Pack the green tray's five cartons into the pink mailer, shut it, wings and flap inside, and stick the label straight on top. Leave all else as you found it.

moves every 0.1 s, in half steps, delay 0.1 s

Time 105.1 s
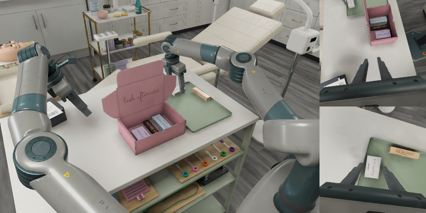C537 R523680523516598513563500422075e582615464 L433643429536591523553500415034e437604335

R500498497
hold
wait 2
R500498497501500501492
hold
hold
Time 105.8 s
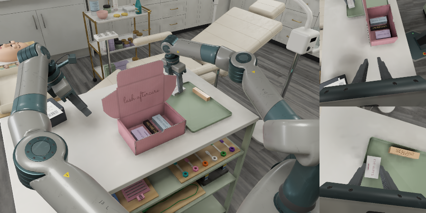C537 R523680523516598513563500422050e582615464 L433643429536591523553500415034e437604335

hold
R500466497
R502432496
R505394487
R508380473500496500500
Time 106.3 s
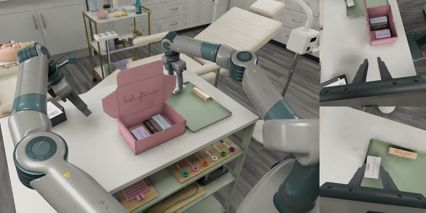C537 R523672523516598513563500422050e582611463 L433643429536591523553500415034e437604336

R516398447499484499500
R525428422499470499500
R533456398499458499500
R539476378500450500500e613476504
R540488358497446500500e613484501
